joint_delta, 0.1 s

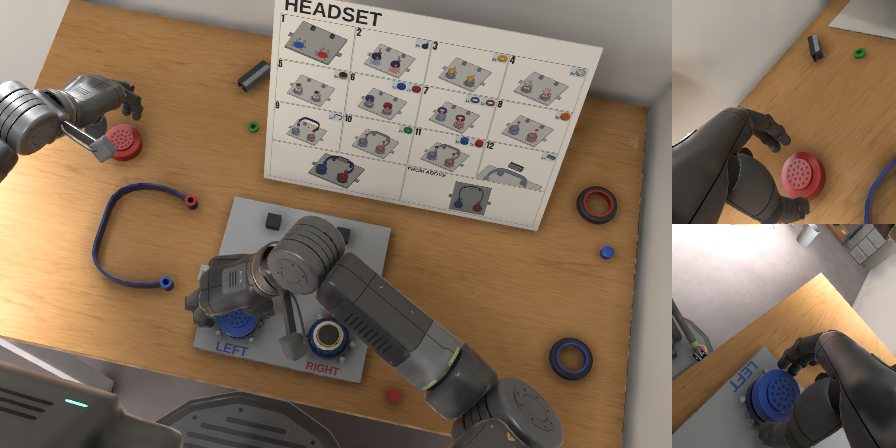R joints 34 27 -59 112 66 -75 -40, 286 3 44, 0 -1 -100, -26 97 -1, 62, tips 15 8 124, 24 85 125, 6 85 125, -10 41 62, -21 39 56. L joints 29 39 -32 96 37 -64 15, 521 249 48, 0 0 -100, -97 26 0, 61, tips 15 -9 125, 24 -85 126, 6 -84 126, -10 -40 66, -21 -39 60. Torso joints 302. Base. Camera 55 -177 1083, 35 7 -93, 21 -98 1

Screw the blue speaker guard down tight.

R579451455399637401256501t500500500i500500500m500500500r500499502l500500502 L500500500500501500500501t500500500i500500500m500500500r500500500l500500500
